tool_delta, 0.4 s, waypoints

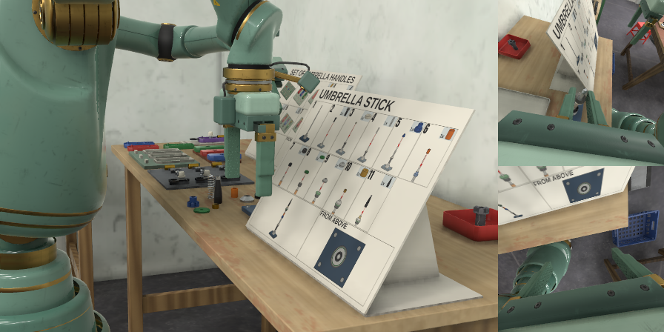R 0 191 879, 0 100 0, 36 0 -93, 110. L 43 135 1268, 27 68 -69, -93 0 -37, 21. Base. Camera 353, 0 19 98, 100 -1 0

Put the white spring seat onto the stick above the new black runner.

R500500500 L466500531500500500492 B500500500
